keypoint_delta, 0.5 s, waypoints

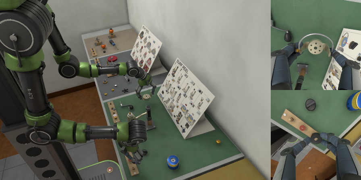R -95 855 554, 11 99 -1, 88 -10 -46, 24, tips 0 -21 145, 12 20 147, -12 20 147. L -18 859 1017, 0 100 0, 94 0 33, 69, tips 0 44 145, 12 -42 147, -12 -42 147. Base. Camera 1725, -6 62 78, 99 10 0

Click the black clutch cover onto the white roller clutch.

R523359555563490520530488524t500508498i500493498m500493498 L500500500486500496514500505t500492499i500509499m500508499 B500500500
